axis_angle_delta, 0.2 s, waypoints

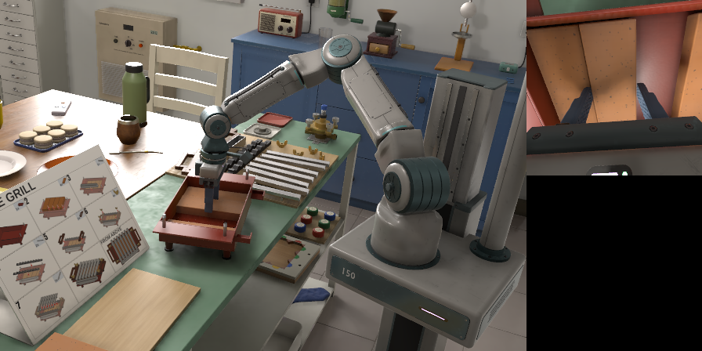R 140 -510 70, 0 0 -100, 86 51 0, 62. Base. Camera 1155 413 802, -72 -54 -43, -63 78 7

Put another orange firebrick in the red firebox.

position: 0.0 0.0 0.0; rotation: 0.03 -1.00 0.06 0.1; gripper: 8.0
base: 0.0 0.0 0.0
